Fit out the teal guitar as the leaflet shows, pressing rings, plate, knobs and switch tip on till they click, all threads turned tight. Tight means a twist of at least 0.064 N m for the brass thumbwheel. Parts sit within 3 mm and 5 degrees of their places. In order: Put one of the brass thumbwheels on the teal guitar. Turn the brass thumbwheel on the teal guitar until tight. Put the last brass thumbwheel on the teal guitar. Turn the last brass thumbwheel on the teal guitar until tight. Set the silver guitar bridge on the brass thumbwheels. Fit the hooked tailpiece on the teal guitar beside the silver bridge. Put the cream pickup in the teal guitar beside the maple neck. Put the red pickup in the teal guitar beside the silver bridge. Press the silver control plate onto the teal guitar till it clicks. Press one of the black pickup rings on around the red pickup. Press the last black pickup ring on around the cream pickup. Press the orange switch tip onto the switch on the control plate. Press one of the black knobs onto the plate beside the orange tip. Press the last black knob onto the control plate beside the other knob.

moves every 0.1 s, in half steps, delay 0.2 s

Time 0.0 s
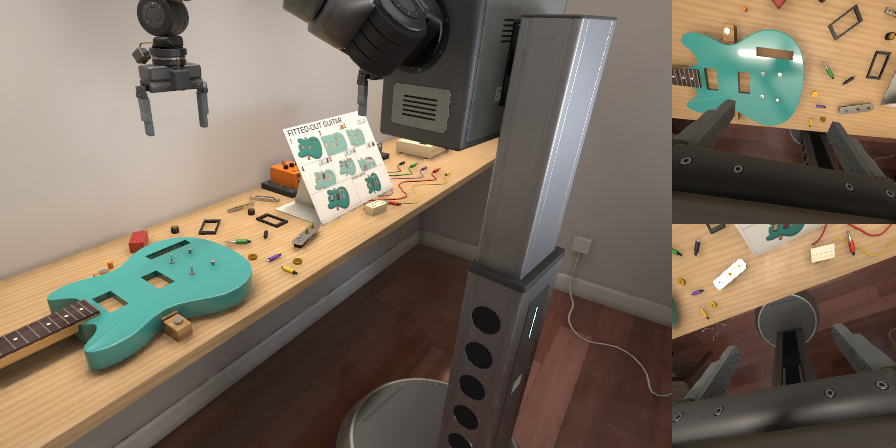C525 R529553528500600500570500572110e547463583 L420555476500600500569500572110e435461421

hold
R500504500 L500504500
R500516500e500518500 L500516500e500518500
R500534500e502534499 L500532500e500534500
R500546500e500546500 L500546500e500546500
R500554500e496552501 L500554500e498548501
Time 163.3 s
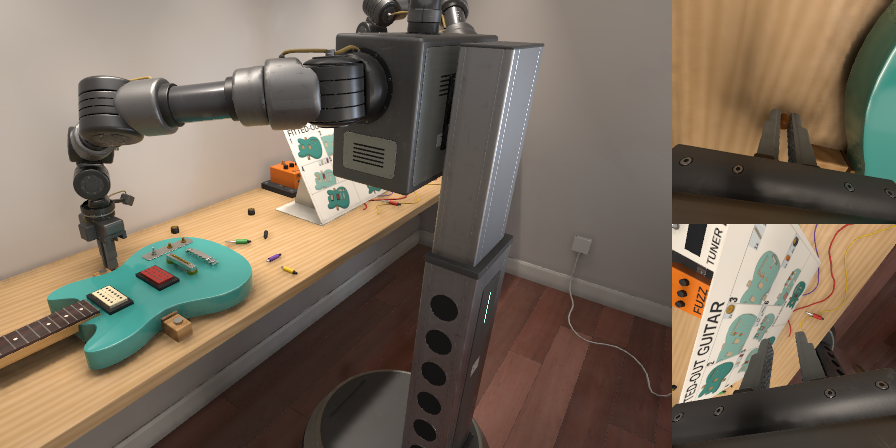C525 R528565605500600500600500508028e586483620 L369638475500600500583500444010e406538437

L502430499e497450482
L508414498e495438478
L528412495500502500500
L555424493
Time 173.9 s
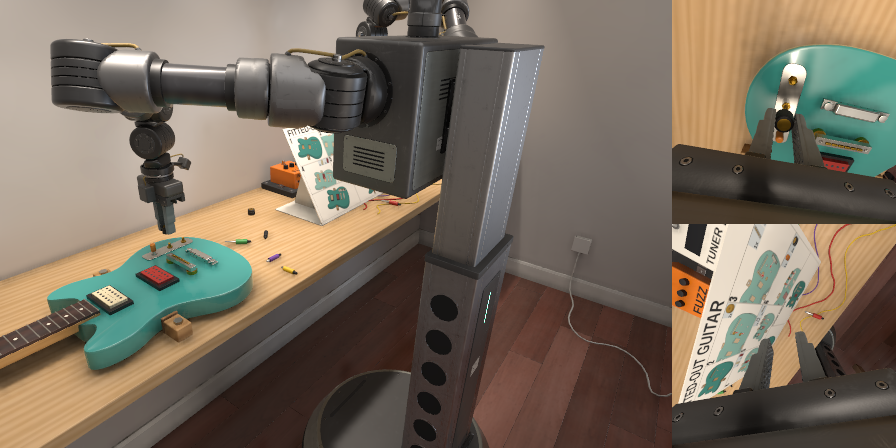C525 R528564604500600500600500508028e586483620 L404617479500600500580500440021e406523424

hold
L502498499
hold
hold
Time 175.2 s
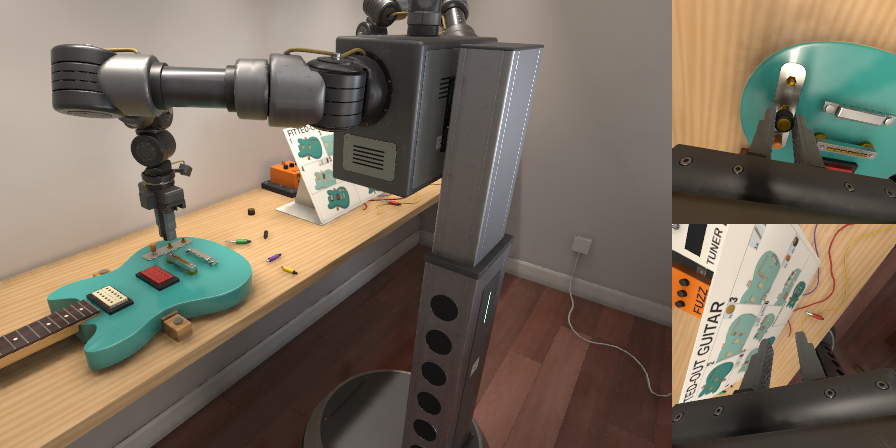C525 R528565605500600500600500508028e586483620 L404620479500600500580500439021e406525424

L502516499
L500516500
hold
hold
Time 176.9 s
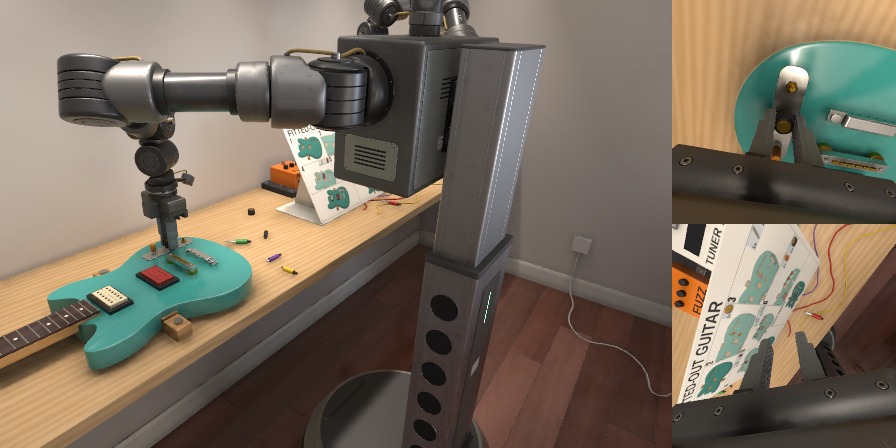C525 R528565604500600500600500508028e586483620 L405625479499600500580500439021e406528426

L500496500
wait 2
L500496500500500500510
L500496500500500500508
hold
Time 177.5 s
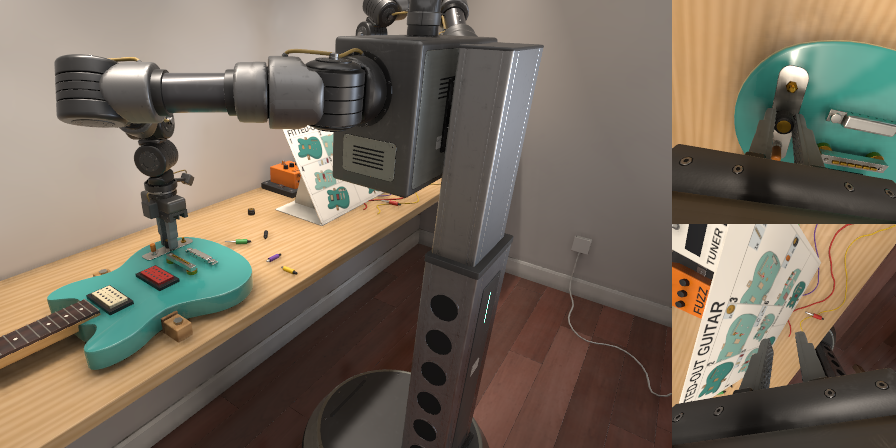C525 R528565605500600500600500508028e586483620 L405625479500600500579500439021e406528425

hold
L500490500
L501470502
L508450518500500500507
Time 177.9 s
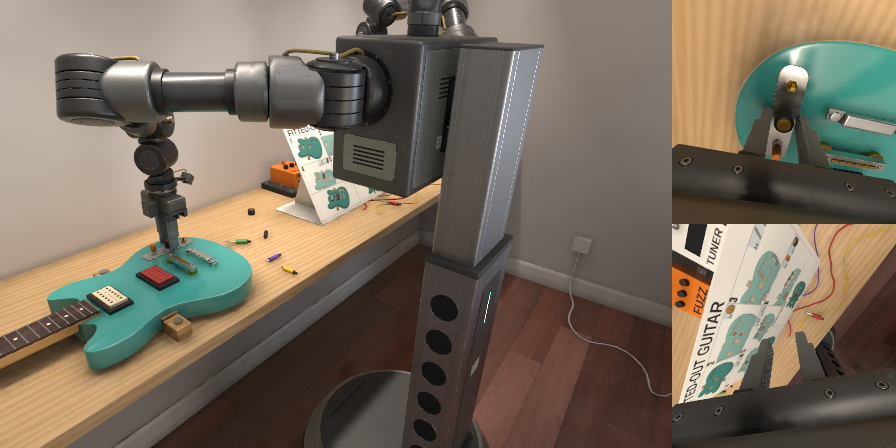C525 R528565605500600500600500508028e586483620 L405624479500600500580500439029e406528425

L520440544e499458538
L530452570499498498500e501450569
L539478591e503466596
L540496601500498500500e505490603
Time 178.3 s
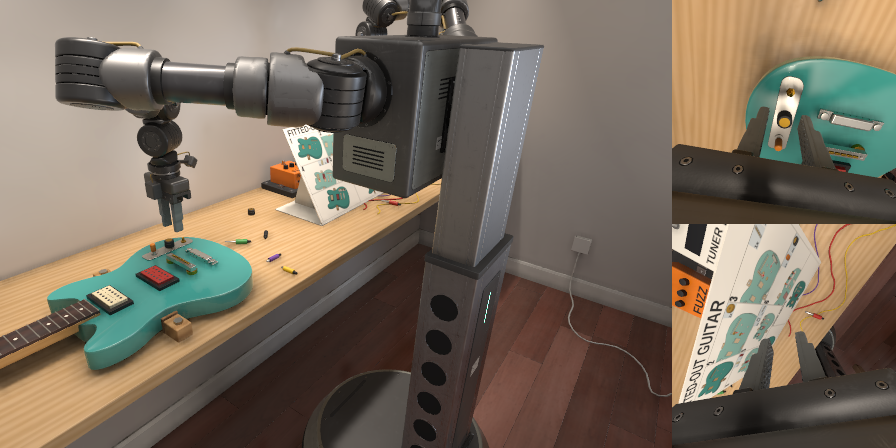C525 R528565604500600500600500508028e586483620 L407614485500600500580500440036e406522428

L542504602500498500500e512500605
L542506600500498500500e518508603
L542502600e523508600
L544500601500498500500
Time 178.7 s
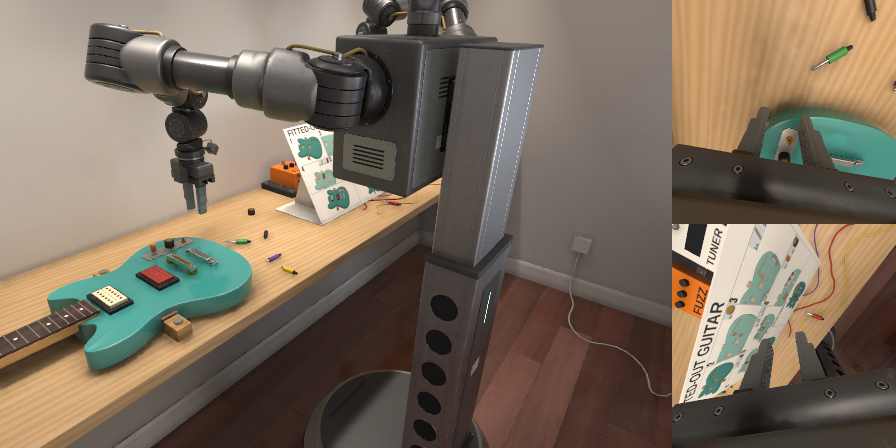C525 R528565605500600500600500508028e586483620 L416613506500600499581499441036e407518449

L544504599500498500500
L542502602502498499500
L542502600
L541504598501498502500
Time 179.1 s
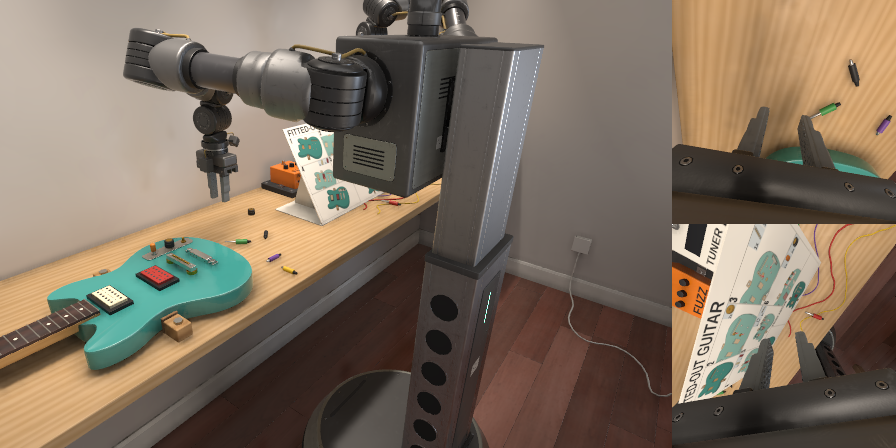C525 R528565605500600500600500508028e586483620 L426613528500600499581499442036e414520471

L542504600501498502500e563506593
L539518592e567516586
L532544576502498499500e558536570
L520560550
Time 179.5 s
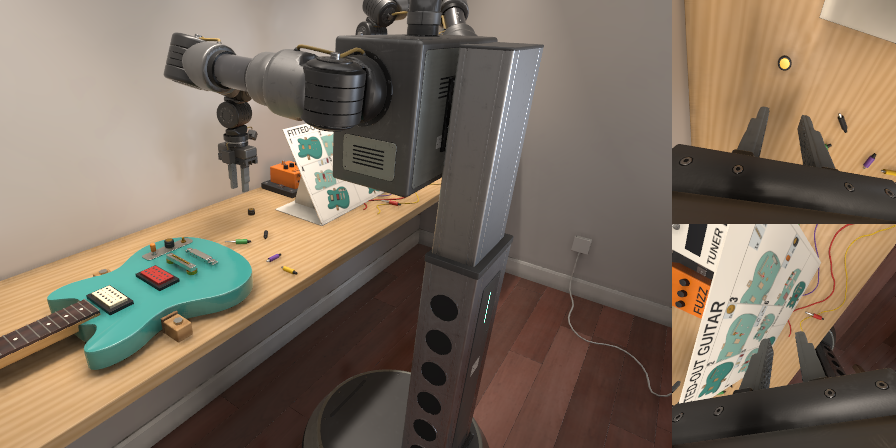C525 R528565605500600500600500508028e586483620 L435614550500600499582500443036e426522492

L507556523
L499540503501500502500
L499518498
hold
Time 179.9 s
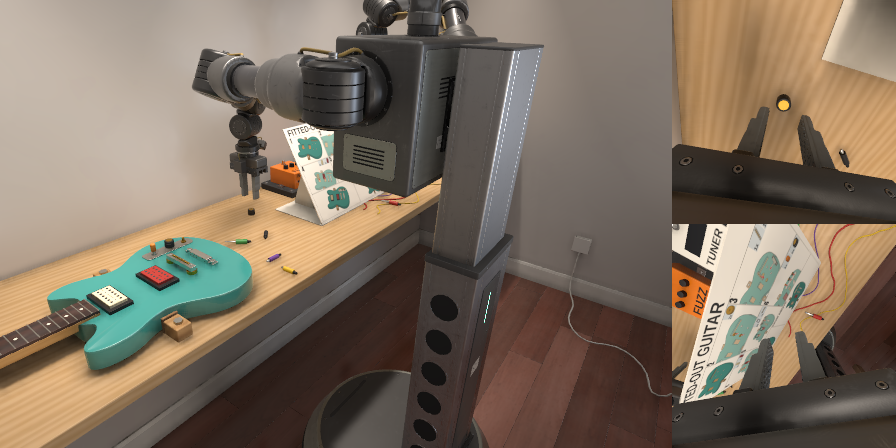C525 R528565605500600500600500508028e586483620 L439626559501600499583499444036e436531503

hold
hold
hold
hold
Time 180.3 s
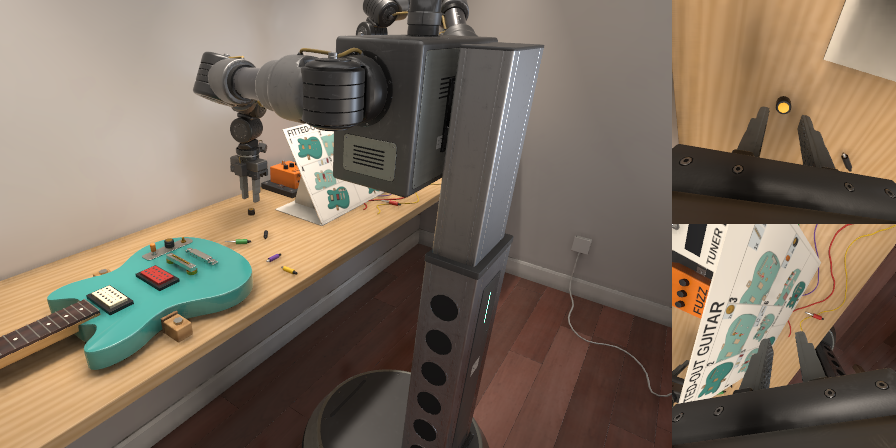C525 R528565605500600500600500508028e586483620 L439627559500600500583500444036e437532503

hold
L497498499
hold
L500500500
hold
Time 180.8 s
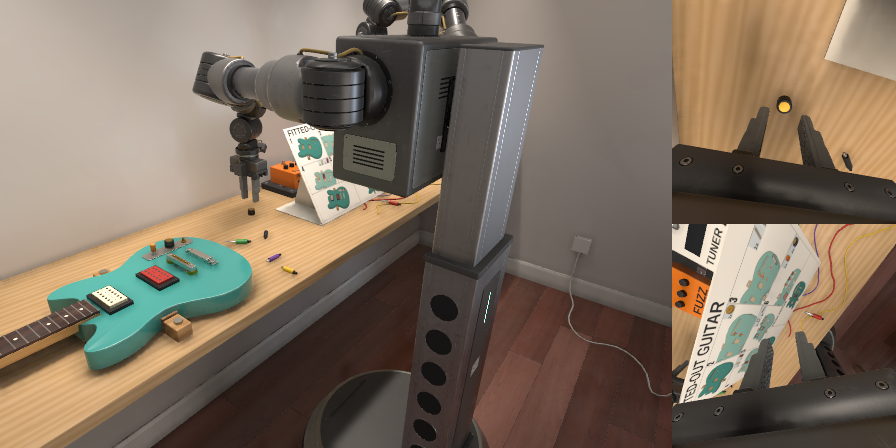C525 R528565605500600500600500508028e586483620 L438627559500600500583500444036e436532503

L500504500
L500516500
L502530499
L502538499
L500538500
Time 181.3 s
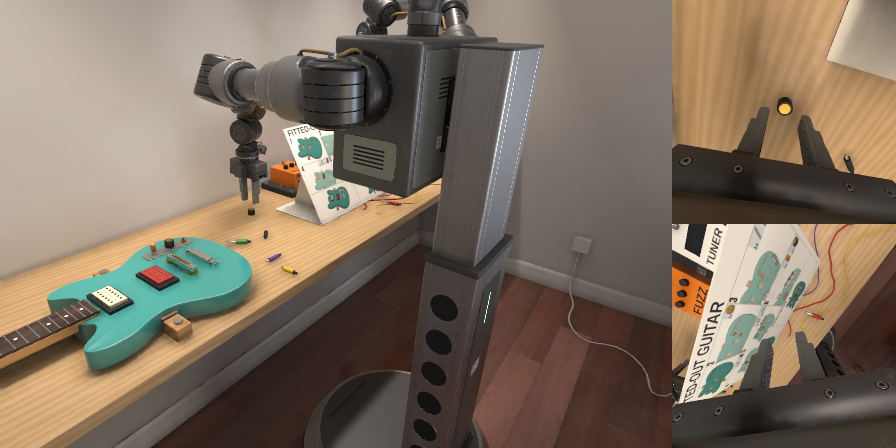C525 R528565605500600500600500508028e586483620 L438629559500600500583500444036e437533504

L500534500
L500528500
L502516499
hold
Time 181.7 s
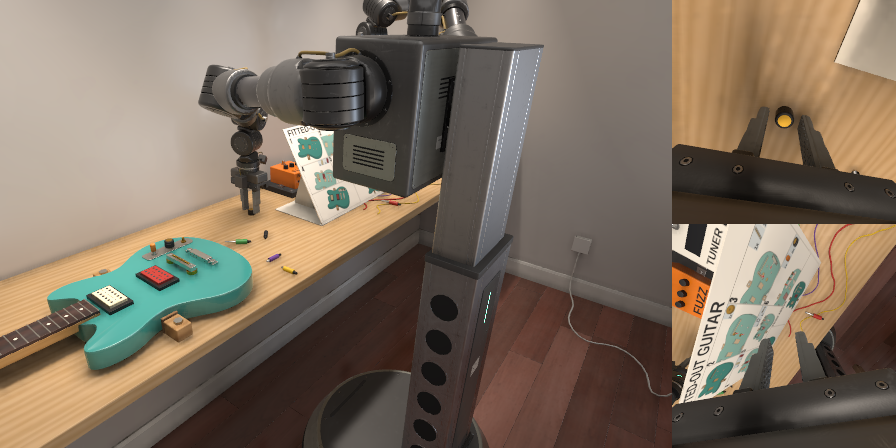C525 R528565605500600500600500508028e586483620 L438637559500600500583500444036e439539504

hold
L500498500500500500476
hold
hold
hold
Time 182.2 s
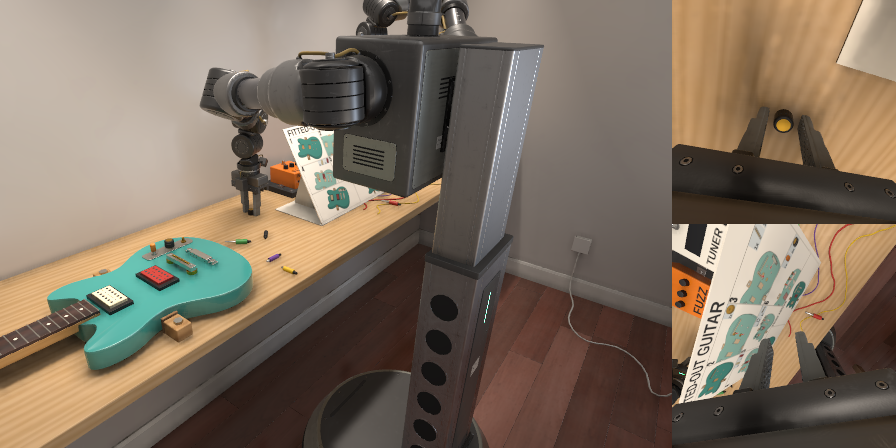C525 R528565605500600500600500508028e586483620 L439638559500600500583500444036e439540505

hold
hold
L500480500
L499454498
L497428497
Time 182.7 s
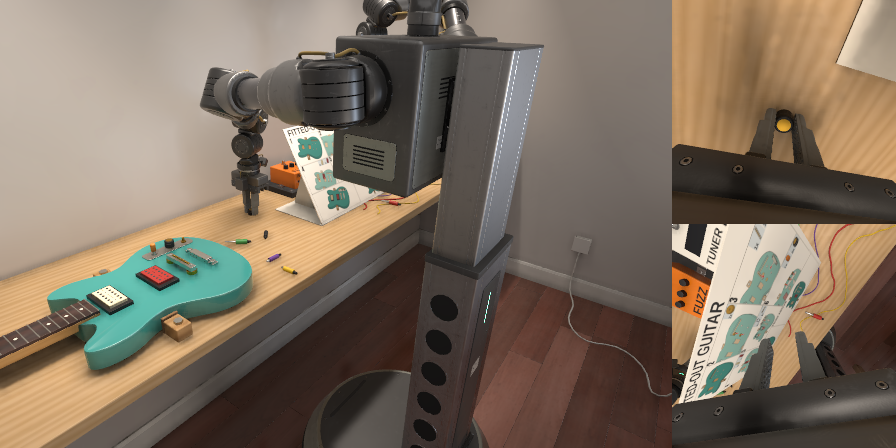C525 R528565605500600500600500508028e586483620 L439638559500600500583500444020e439540505

L497410490e476434484
L488412468e462430466
L480424443
L469454420499502498500
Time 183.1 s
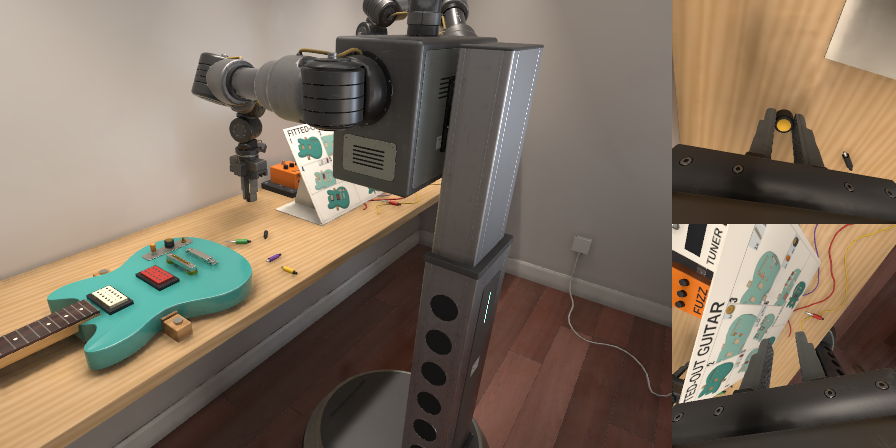C525 R528565605500600500600500508028e586483620 L438624558500600500583500444020e435530502

L462482405
L459496397499502498500
L461500397
L464500398500502500500e454490406
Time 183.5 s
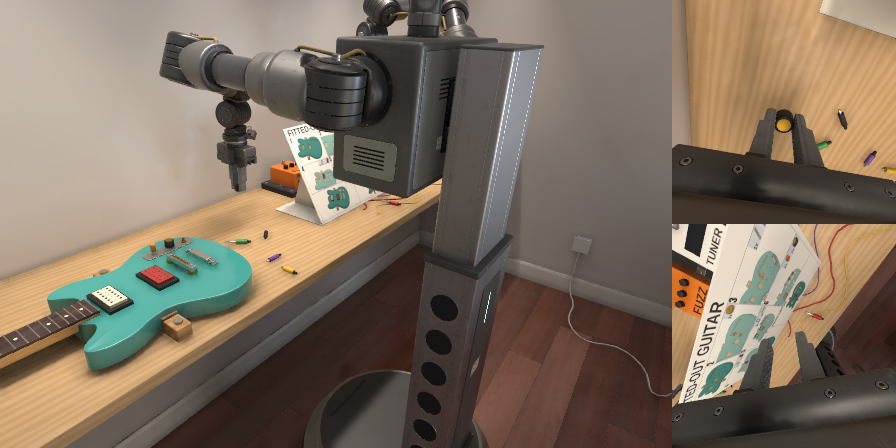C525 R528565605500600500600500508028e586483620 L432613543500600500582500443020e422521487

L464500398e463486409
L462500399498502501500
L460500399499504498500
L461500401
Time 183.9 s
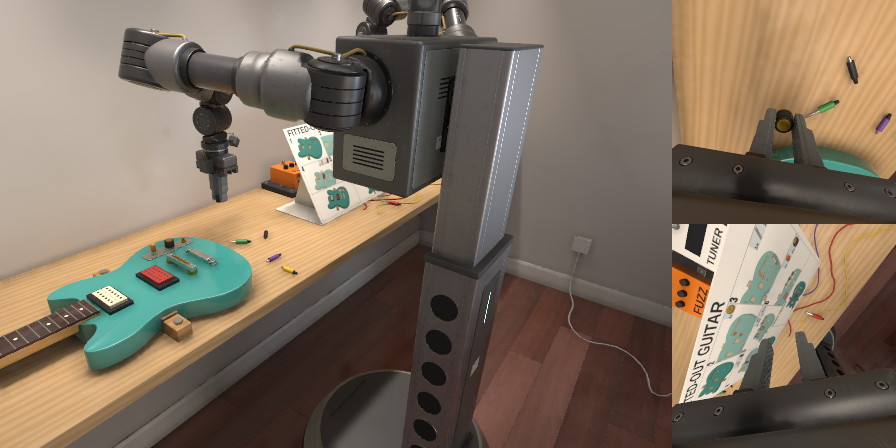C525 R528565605500600500600500508028e586483620 L424613521500600501581501442020e412519466

L463502401
L466506404498502501500
L466512412
L478526442e498512448
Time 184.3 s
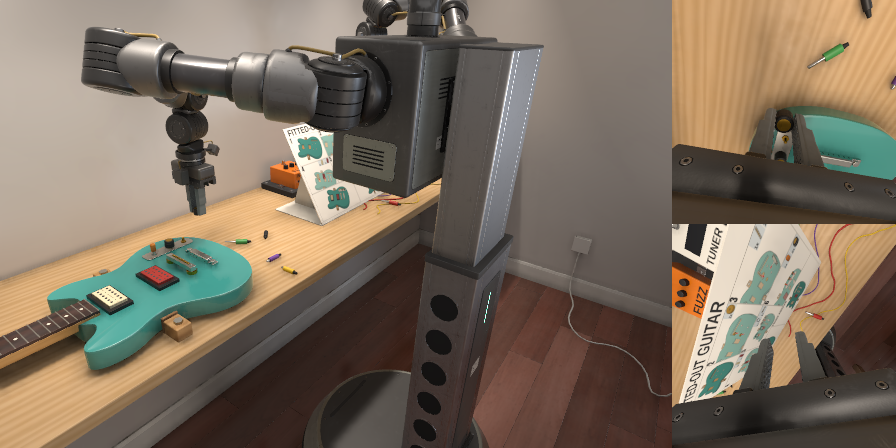C525 R528565604500600500600500508028e586483620 L415613499501600501580500441020e406519444

L490534476e498516482
L498524494e498510501
L500508500
hold
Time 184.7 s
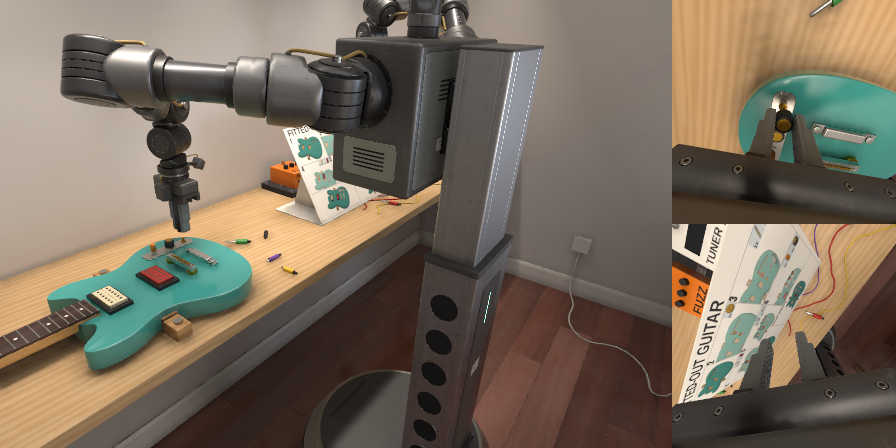C525 R528565604500600500600500508028e586483620 L410618486500600500580500440020e406522432

hold
hold
hold
L501500502
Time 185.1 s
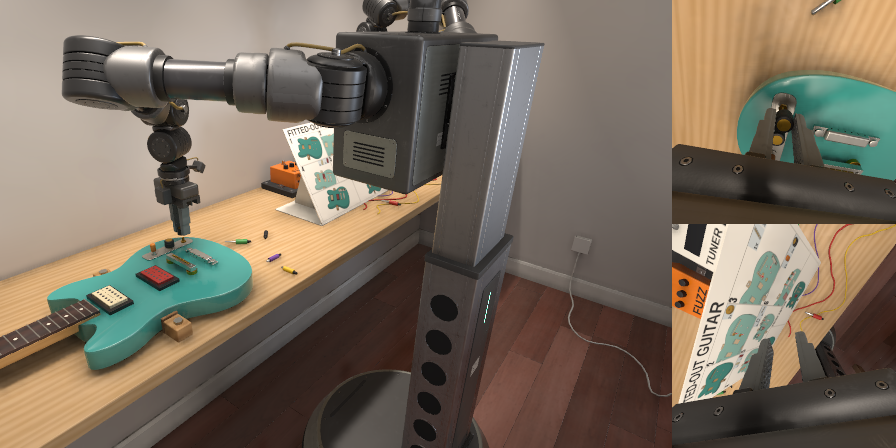C525 R528565605500600500600500508028e586482621 L410619486500600500580500440020e406522433

hold
L501498502
hold
hold
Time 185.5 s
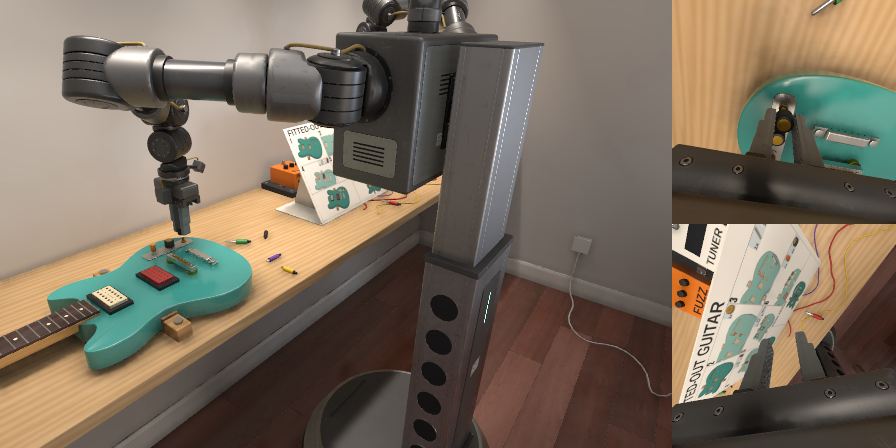C525 R528565605500600500600500508028e586482621 L410619486500600500580500440020e406522433

hold
L500510500
L500518500
L500520500
L500516500
